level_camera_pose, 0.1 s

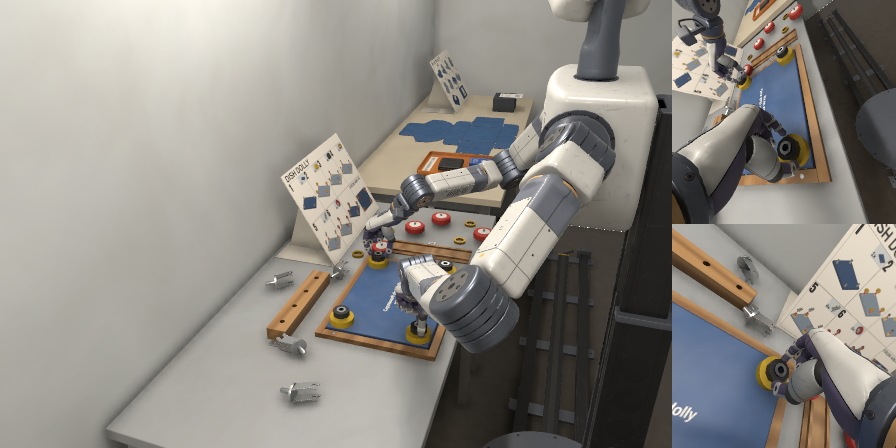R 88 791 1423, 0 100 -1, -91 0 41, 19, tips 14 24 124, 15 71 125, 7 45 63, -10 42 56, -22 42 51. L 160 789 1081, 0 100 -1, -6 -1 -100, 29, tips 15 -16 124, 15 -77 126, 6 -43 74, -10 -41 66, -21 -39 59. Base. Camera 847, -2 44 90, 100 4 0
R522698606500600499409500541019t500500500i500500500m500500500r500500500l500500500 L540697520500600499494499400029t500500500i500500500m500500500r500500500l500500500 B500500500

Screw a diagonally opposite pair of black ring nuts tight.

R522697605500600501431499572004t505517496i502483496l501499501 L540697520500600499533499406029r500500499
